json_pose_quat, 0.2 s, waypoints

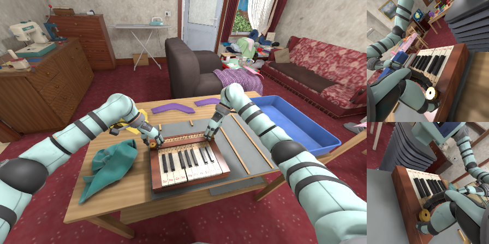R 535 -246 88, 0 0 -100, -50 86 0, 32, tips 13 17 104, 20 62 106, 6 62 105. L 527 23 90, 0 2 -100, 38 93 1, 31, tips 13 -18 104, 20 -61 105, 6 -60 105. Base. Head -12 33. Camera 175 -19 547, 70 -17 -69, -20 -98 4
{"right": {"position": [0.535, -0.246, 0.088], "rotation": [0.002, -0.261, 0.965, -0.001], "gripper": 0.032, "thumb": [0.013, 0.017, 0.104], "index": [0.020, 0.062, 0.106], "middle": [0.006, 0.062, 0.105]}, "left": {"position": [0.527, 0.023, 0.090], "rotation": [0.001, -0.191, -0.981, -0.008], "gripper": 0.031, "thumb": [0.013, -0.018, 0.104], "index": [0.020, -0.061, 0.105], "middle": [0.006, -0.060, 0.105]}, "base": [0.000, 0.000, 0.000], "head": [-0.209, 0.584]}

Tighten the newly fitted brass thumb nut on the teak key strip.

{"right": {"rotation": [0.002, -0.261, 0.965, -0.002]}, "left": {"position": [0.527, 0.024, 0.091], "rotation": [-0.001, 0.043, -0.999, -0.003], "thumb": [0.012, -0.018, 0.104], "middle": [0.005, -0.061, 0.106]}, "head": [-0.207, 0.584]}
